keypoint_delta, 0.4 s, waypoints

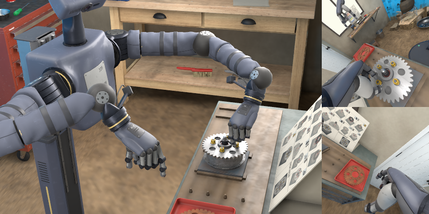R -65 724 1004, 0 100 0, 91 0 -42, 56, tips 15 -1 125, 15 95 126, 6 44 74, -10 40 65, -22 39 59. L 221 854 1318, 0 100 1, 64 -1 77, 9, tips 16 -30 125, 16 -63 125, 7 -43 68, -10 -40 60, -22 -41 53. Base. Camera 1826, -2 48 88, 100 4 0

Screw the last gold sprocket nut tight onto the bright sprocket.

R499501500496499502504499498i500500500m500500499r500500500l501499499 L499500501479500500517500496t500500500i500499500m500500504r500501503l501502503 B500500500
